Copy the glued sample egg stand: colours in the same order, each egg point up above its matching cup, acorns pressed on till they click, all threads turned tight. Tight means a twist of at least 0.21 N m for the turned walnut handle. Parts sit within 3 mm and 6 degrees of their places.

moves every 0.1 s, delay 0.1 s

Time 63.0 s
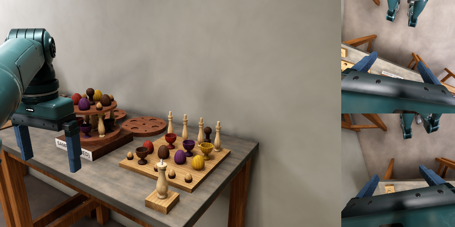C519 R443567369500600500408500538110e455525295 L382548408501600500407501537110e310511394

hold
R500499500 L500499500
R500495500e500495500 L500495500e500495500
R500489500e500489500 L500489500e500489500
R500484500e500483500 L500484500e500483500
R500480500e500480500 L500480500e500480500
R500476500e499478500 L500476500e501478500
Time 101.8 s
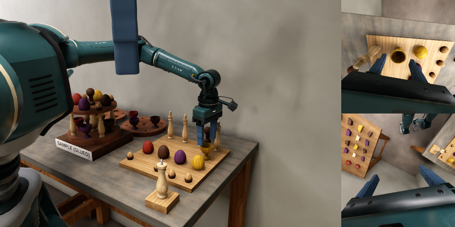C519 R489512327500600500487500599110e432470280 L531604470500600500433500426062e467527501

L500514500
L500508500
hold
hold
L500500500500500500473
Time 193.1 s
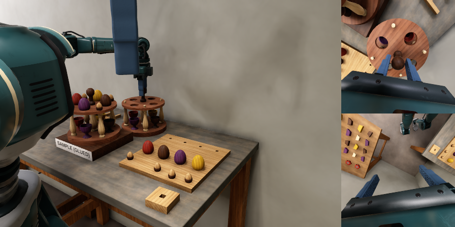C519 R489512327500600500487500599110e432471281 L469581552500600500517500599040e399525525

L500500500500500500482
hold
hold
hold
L500500500500502500500
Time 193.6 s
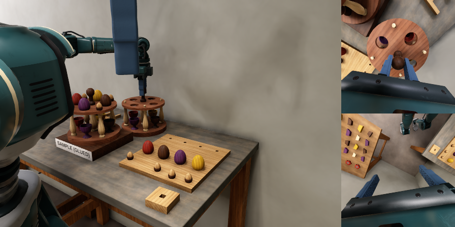C519 R489512327500600500487500599110e432471281 L469581552500600500516500599030e399525525

L500500500500511500500
L500500500499523500500
Re500499500 L500500500499537500500e499504500
L500500500500547500500
L500500499500554500500
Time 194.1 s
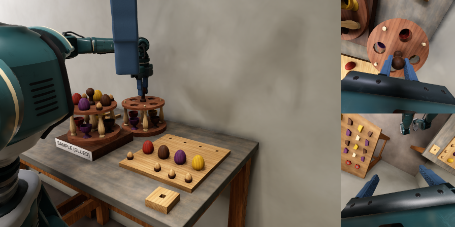C519 R489512328500600500487500599110e432471281 L469581552500600500562500578030e399526525

L500500500499554501500
L500500500499553501500
L499500500500553501500
L499500499500553500500
L499500500500553501500
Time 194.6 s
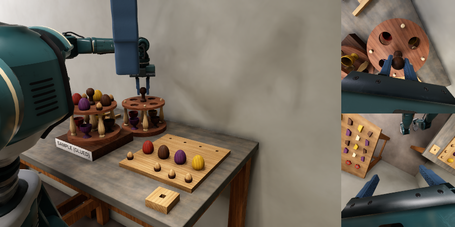C519 R489512327500600500487500599110e432471281 L469581552501600500600499491030e398525525

L499500500500553501500
L499500500500553501500
L499500500500553501500
L500500501500554501500
L500500501500554501500
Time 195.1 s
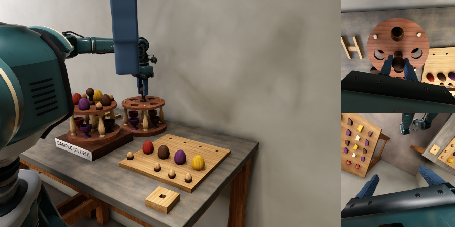C519 R489512327500600500487500599110e432471281 L469581552501600499548499412030e398525525

L500500500501553501500
L500500500501552500500
L500500501500553500500
L500500501500554500500
L500500500501554500500
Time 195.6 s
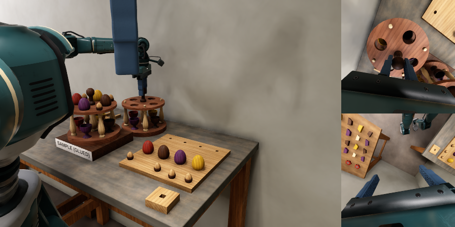C519 R489512327500600500487500599110e432471281 L469581552500600499453499411030e399525525

L500500500501553500500
L500500500500553500500
Re500499500 L500500500500553500500e500504500
L500499500500553500500
L500499500500556500500
